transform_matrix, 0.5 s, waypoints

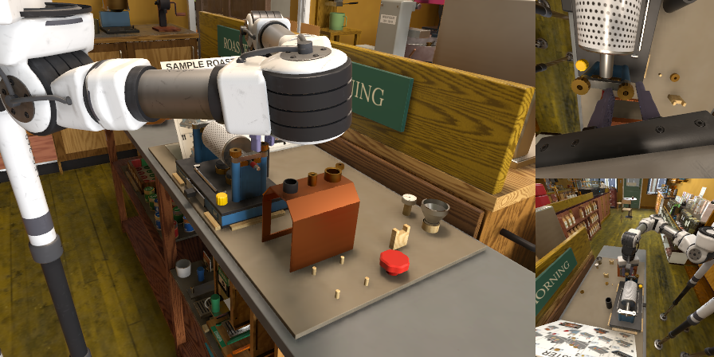R 576 161 177, 0 1 -100, 80 60 1, 34. Base. Camera 395 -601 494, 22 86 -46, 97 -24 2
matrix: -0.600 0.800 0.002 0.576 0.800 0.600 0.010 0.161 0.007 0.008 -1.000 0.177; gripper: 0.034
base: 0.000 0.000 0.000

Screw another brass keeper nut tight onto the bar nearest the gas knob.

matrix: -0.959 -0.282 -0.001 0.576 -0.282 0.959 0.004 0.161 -0.001 0.004 -1.000 0.176
